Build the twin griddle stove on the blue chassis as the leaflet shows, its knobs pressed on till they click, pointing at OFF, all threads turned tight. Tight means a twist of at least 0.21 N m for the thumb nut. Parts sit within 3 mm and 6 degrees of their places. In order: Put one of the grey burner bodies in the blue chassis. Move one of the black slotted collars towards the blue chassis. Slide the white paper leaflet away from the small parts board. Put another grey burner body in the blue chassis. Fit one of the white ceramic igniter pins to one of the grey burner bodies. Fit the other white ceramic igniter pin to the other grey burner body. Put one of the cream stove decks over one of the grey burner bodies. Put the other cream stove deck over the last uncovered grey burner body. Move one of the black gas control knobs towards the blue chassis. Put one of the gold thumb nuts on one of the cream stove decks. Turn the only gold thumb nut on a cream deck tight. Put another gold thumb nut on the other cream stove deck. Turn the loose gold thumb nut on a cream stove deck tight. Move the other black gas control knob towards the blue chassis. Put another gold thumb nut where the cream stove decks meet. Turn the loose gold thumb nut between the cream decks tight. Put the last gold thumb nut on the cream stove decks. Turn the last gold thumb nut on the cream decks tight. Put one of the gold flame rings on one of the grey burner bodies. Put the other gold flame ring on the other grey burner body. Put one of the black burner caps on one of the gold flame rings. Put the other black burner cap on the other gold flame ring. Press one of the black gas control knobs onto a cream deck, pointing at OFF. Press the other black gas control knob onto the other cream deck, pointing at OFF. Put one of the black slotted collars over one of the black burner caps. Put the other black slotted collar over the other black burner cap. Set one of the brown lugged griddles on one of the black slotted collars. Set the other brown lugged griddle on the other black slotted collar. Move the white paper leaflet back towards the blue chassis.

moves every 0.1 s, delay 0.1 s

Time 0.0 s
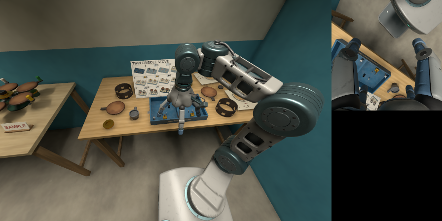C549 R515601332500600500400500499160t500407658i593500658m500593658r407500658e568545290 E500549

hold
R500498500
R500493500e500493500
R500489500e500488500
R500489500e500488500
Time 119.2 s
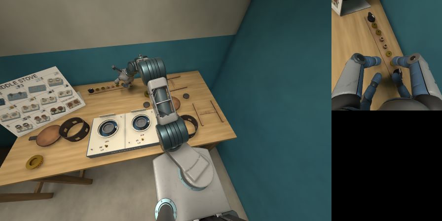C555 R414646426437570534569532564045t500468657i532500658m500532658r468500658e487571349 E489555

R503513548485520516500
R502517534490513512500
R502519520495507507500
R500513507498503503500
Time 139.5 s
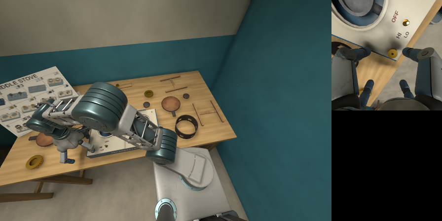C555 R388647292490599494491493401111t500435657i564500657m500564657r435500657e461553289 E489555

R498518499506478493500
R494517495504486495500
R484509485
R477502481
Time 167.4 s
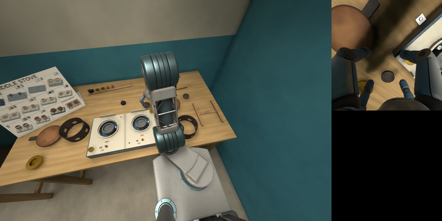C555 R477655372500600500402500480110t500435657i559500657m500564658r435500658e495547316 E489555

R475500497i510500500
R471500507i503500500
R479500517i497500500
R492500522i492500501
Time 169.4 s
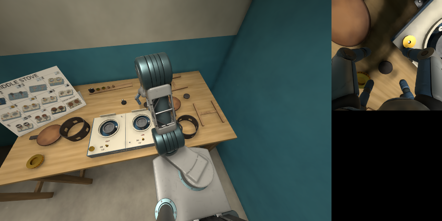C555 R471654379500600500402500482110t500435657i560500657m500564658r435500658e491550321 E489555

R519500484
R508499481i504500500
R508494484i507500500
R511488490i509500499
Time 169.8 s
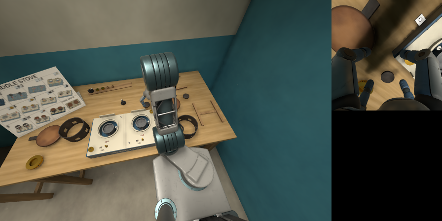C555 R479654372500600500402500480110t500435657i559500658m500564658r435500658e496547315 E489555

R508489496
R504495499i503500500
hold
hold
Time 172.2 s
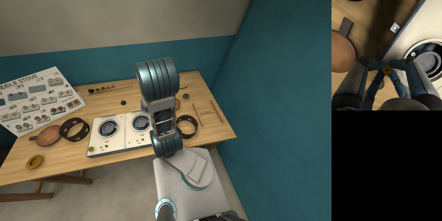C555 R476655358501600500401501511021t500481657i521500657m500521658r481500657e494545305 E489555

R500499501500553500500
R500499501500554500500
R500499501500555500500
R500499501500555500500
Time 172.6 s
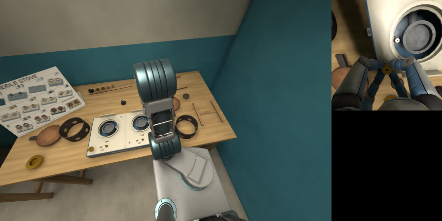C555 R476655358500600499437501577021t500481657i521500657m500521658r481500657e493545305 E489555

R500499501500555500500e494503496
R500499501501555500500
R500499501501555500500
R500499502500554500500
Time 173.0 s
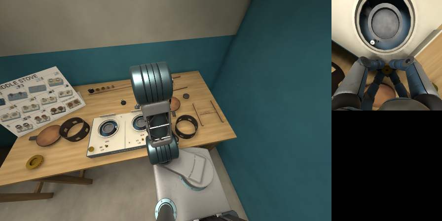C555 R476655358500600499511501599021t500481657i521500657m500521657r480500657e491546303 E489555

R500499502500554500500
R500499502500555500500
R500499502501555500500
R500499502501555500500
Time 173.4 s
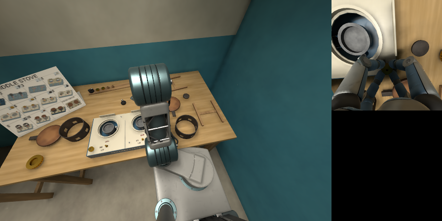C555 R476655358499600499577501564021t500481657i521500657m500521658r480500657e490546302 E489555

R501499502500556500500
R501499501500556500500
R501499501500556499500
R501499501500544499500
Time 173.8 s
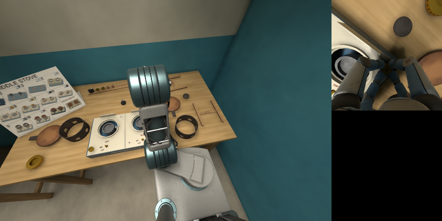C555 R476655358499600500600501491021t500481657i520500657m500520657r480500657e489547302 E489555

R501500501500523500500
R501500501501508500500
hold
hold
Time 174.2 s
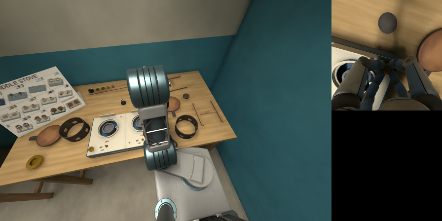C555 R476655358500600501596501472021t500481657i520500657m500520657r480500657e489547301 E489555

R501500501500501500500t500515493i478500488m500477488r522500488
R500500501500500501500t500505498i492500497m500492497r508500497
R500499501t500499500i501500500m500501500r499500500
R500497501t500497500i503500500m500503500r497500500
R502488501t500495499i505500499m500505499r496500499
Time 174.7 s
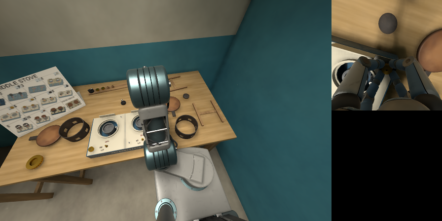C555 R475654358499600501596501472026t500478658i522500658m500523658r477500658e489547301 E489555

R506478501500501500500t500483499i516500499m500516499r484500499
R522475502500502500500t500473500i526500500m500526499r472500499
R540480504500504500500t500478500m500521500r477500500
R554487506500506500500r487500500
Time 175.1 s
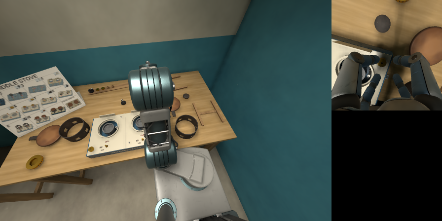C555 R484645360499600501595502469071t500454657i543500657m500544657r455500657e493545297 E489555

R561492507500508499500t500497500
R563496507499510499500
R563498507499511500500
R564499507499513500500
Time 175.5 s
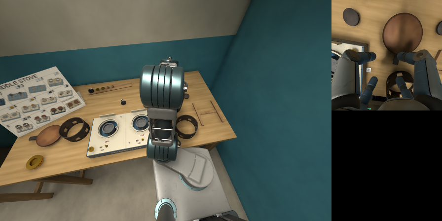C555 R507643362499600501591501458078t500451657i549500657m500548657r451500657e499544298 E489555

R564499506500513499500
R564499505500512499500
R563500502500511499500
R561500497500509500500
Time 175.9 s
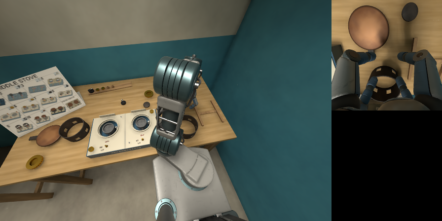C555 R537643365499600501581501441078t500451657i549500657m500548657r451500657e509544307 E489555

R557499494500506500500e520505512
R548499493500504499500
R536500493500503499500
R521500496
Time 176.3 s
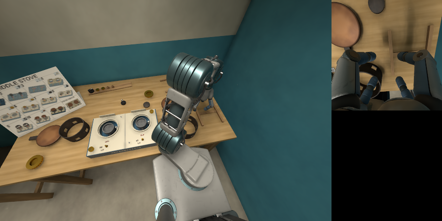C555 R556642363499600501577501436078t500451657i549500657m500548657r451500657e516545311 E489555

hold
hold
hold
hold
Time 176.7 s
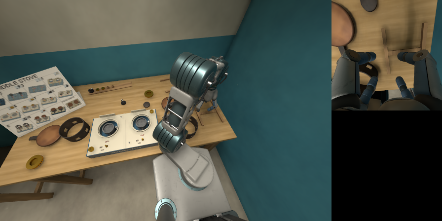C555 R559643362500600501576501435078t500451657i549500657m500548657r451500657e518546311 E489555

hold
hold
hold
hold
B500500504
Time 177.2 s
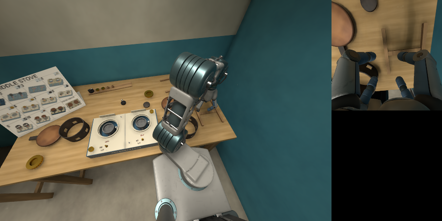C555 R559643362500600501576501435078t500451657i549500657m500548657r451500657e518546311 E489555

B498500515
B496500532
R498499500 B494500548
B493500559
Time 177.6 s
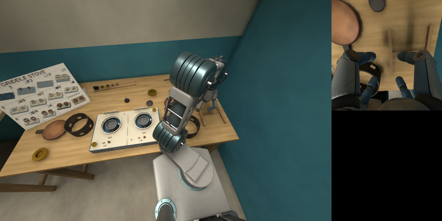C555 R559643362500600501576501435078t500451657i549500657m500548657r451500657e518546311 E489555

B492499566
B491499569
B491499568
B492500562
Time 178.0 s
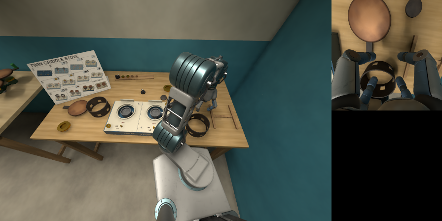C555 R559642362500600501576501435078t500451657i549500657m500548657r451500657e518546311 E489555

B493500553
B495500541
B497500526
B499500510
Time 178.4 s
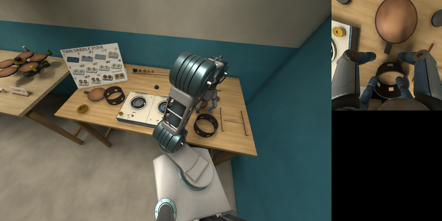C555 R559642362500600501576501435078t500451657i549500657m500548657r451500657e518546312 E489555

R502501500 B500500506
B500500514
B500500527
R498499500 B500500538
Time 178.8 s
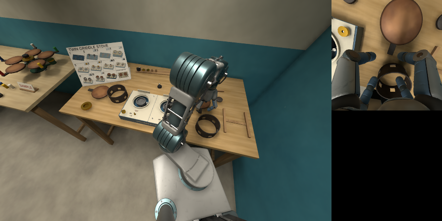C555 R559643362500600501576501435078t500451657i549500657m500548657r451500657e518546312 E489555

B500500547
B500500555
B500500562
B500500568
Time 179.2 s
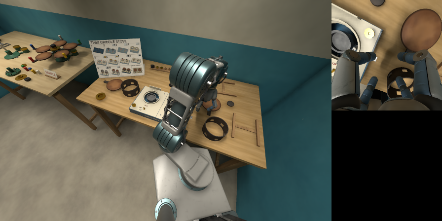C555 R559642362500600501576501435078t500451657i549500657m500548657r451500657e518546311 E489555

B500500573
R499500500 B500500577
B500500580
B500500580
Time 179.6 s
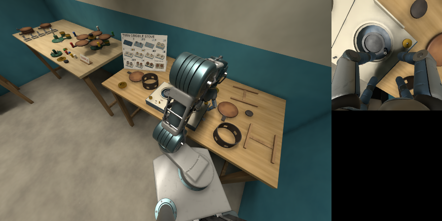C555 R558643362500600501576501435078t500451657i549500657m500548657r451500657e518546311 E489555

B500500579
B500500577
B500500573
B500500568
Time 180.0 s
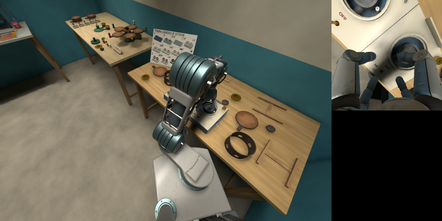C555 R558643362500600501576501435078t500451657i549500657m500548657r451500657e518546311 E489555

R501500500 B500500561
B500500553
B500500544
R501500500 B500500535
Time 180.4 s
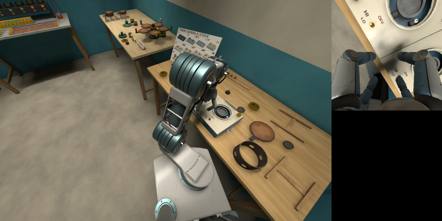C555 R559643362500600501576501435078t500451657i549500657m500548657r451500657e518546311 E489555

B500500526
R501500500 B500500515
R501501500 B501500507
B505500509
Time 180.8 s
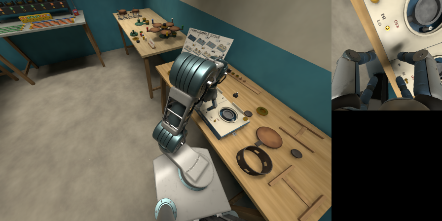C555 R559643362500600501576501435078t500451657i549500657m500548657r451500657e518546312 E489555

B512500520
R499499501 B520501535
B527501548
B533502558
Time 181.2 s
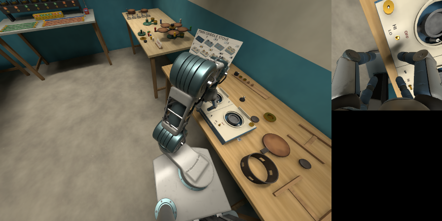C555 R559642362500600501576501435078t500451657i549500657m500548657r451500657e518546312 E489555

B538502565
B541503570
R499500500 B543503573
R499500500 B543503573
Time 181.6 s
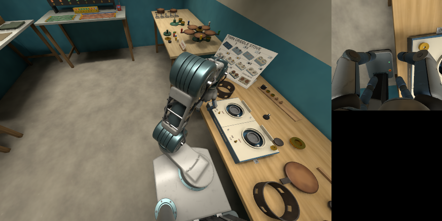C555 R559643362500600501576501435078t500451657i549500657m500548657r451500657e518546311 E489555

B542503570
B539503566
B535502559
B529502549
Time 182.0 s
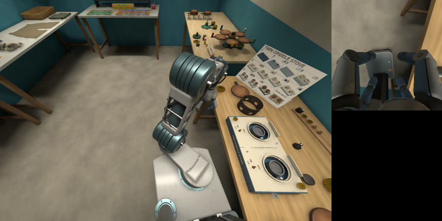C555 R559643362500600501576501435078t500451657i549500657m500548657r451500657e518546311 E489555

B523501539
B516501527
R501500499 B508501513
R502500499 B504501501
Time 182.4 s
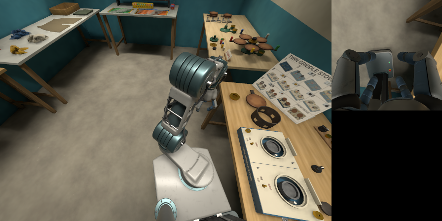C555 R559643362500600501576500435078t500451657i549500657m500548657r451500657e518546311 E489555

B508500491
B517500482
B526500472
B534499463
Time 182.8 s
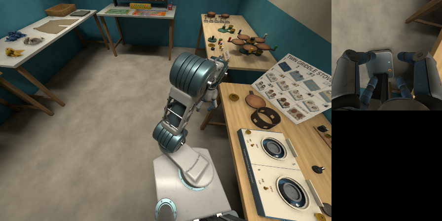C555 R559643362500600501576501435078t500451657i549500657m500548657r451500657e518546310 E489555

R501500500 B541499453
B548498447
B555497441
B560496436
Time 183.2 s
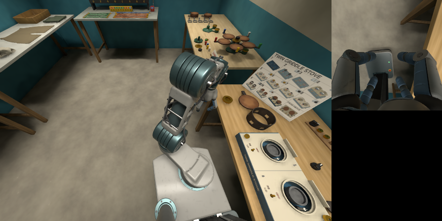C555 R559642362500600501576501435078t500451657i549500657m500548657r451500657e517546308 E489555

R501500501 B563496433
R501500500 B566495431
B569495429
B570495428
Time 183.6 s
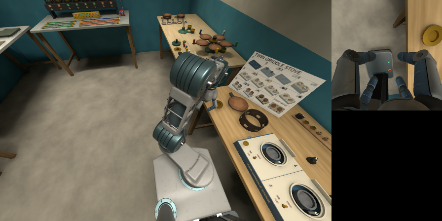C555 R559642362500600501576501435078t500451657i549500657m500548657r451500657e518546312 E489555

B570495429
B568495431
B565495435
B562496439
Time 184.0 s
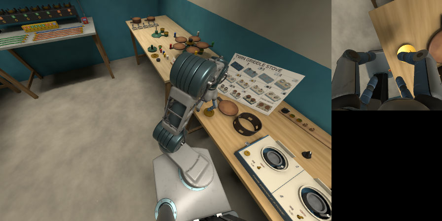C555 R559643362500600501576501435078t500451657i549500657m500548657r451500657e518546311 E489555

B558496444
B552497449
B545497455
B538498463
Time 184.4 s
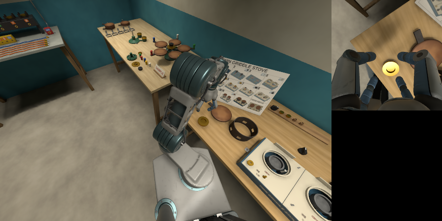C555 R559643362500600501576501435078t500451657i549500657m500548657r451500657e518546308 E489555

B531498470
B523498479
B514499487
R499500499
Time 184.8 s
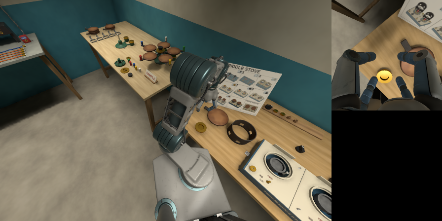C555 R559643361500600501576501435078t500451657i549500657m500548657r451500657e518546311 E489555

hold
hold
hold
hold
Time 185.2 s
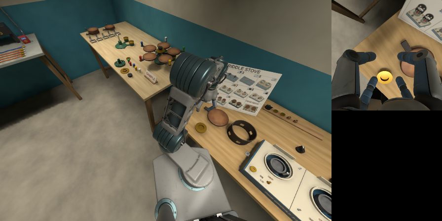C555 R559643362500600501576501435078t500451657i549500657m500548657r451500657e518546311 E489555

hold
hold
hold
hold
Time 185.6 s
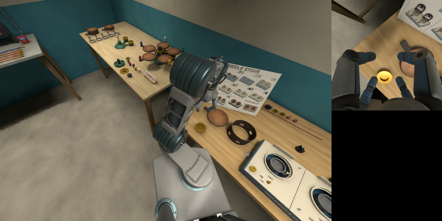C555 R559643362500600501576501435078t500451657i549500657m500548657r451500657e518546311 E489555

E498499
E484497
E458492
E425486
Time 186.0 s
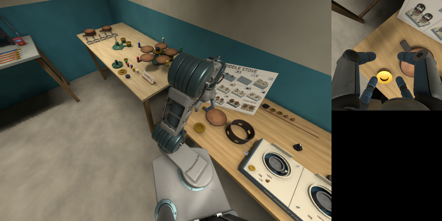C555 R551643365500600501580501440078t500451657i549500657m500548657r451500657e513546312 E486554

E393480
E369475
E356472
E355472
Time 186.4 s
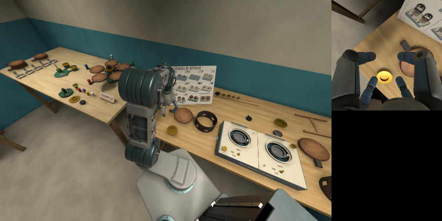C550 R489645372499600501598501480078t500451657i549500657m500548657r451500657e477548308 E461550

E367475
E390479
E422485
hold
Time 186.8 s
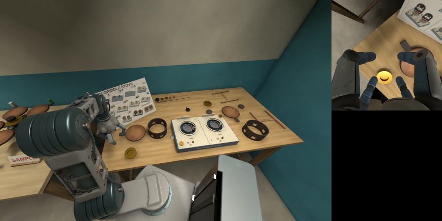C543 R410647339499600500593501538078t500451657i549500657m500548657r451500657e436550280 E427543

hold
hold
hold
hold
